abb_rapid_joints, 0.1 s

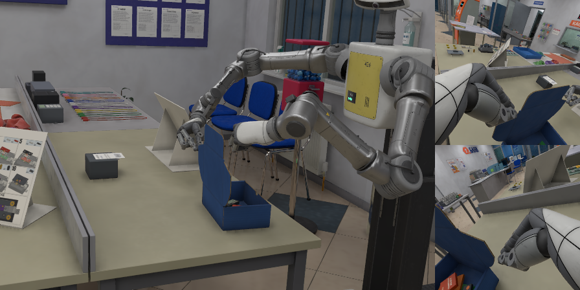R joints 67 60 -83 94 134 -10 13, 691 -129 175, -15 80 -57, 98 19 0, 0, tips 17 41 135, 18 55 136, 7 47 80, -11 44 72. L joints 27 40 4 104 81 -75 32, 662 276 293, -9 -78 -62, -99 16 -6, 0, tips 17 -42 135, 18 -55 135, 7 -47 80, -11 -43 71. Torso joints 794. Base. Camera 1156 1678 667, -28 -93 -25, -96 28 5
T_ROB_R: MoveAbsJ [66.5,59.6,-83.1,94.4,133.9,-10.1,12.7], vmax, fine, tool0;
T_ROB_R: g_MoveTo 0.0;
T_ROB_R: Set_thumb [16.9,41.3,135.3];
T_ROB_R: Set_index [18.1,54.9,135.5];
T_ROB_R: Set_middle [6.9,47.1,80.0];
T_ROB_R: Set_ring [-10.6,43.5,71.7];
T_ROB_L: MoveAbsJ [26.8,40.1,4.4,104.1,80.9,-74.6,31.9], vmax, fine, tool0;
T_ROB_L: g_MoveTo 0.0;
T_ROB_L: Set_thumb [17.0,-41.8,134.8];
T_ROB_L: Set_index [18.1,-54.5,135.4];
T_ROB_L: Set_middle [6.9,-46.8,79.7];
T_ROB_L: Set_ring [-10.7,-43.5,71.2];
Set_torso [793.5];
Set_base [0.0,0.0,0.0];

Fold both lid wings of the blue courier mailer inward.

T_ROB_R: MoveAbsJ [66.4,59.6,-83.0,94.3,133.9,-10.3,12.7], vmax, fine, tool0;
T_ROB_R: Set_thumb [17.8,45.6,133.7];
T_ROB_R: Set_index [18.6,52.7,134.4];
T_ROB_R: Set_middle [6.9,47.0,79.8];
T_ROB_R: Set_ring [-10.5,43.4,70.9];
T_ROB_L: MoveAbsJ [25.4,38.5,4.0,96.7,82.8,-73.2,24.6], vmax, fine, tool0;
T_ROB_L: g_MoveTo 0.1;
T_ROB_L: Set_thumb [16.9,-45.7,132.9];
T_ROB_L: Set_index [18.1,-52.0,134.5];
T_ROB_L: Set_middle [6.9,-46.8,76.7];
T_ROB_L: Set_ring [-10.7,-43.5,68.2];
Set_base [-0.1,0.0,0.0];
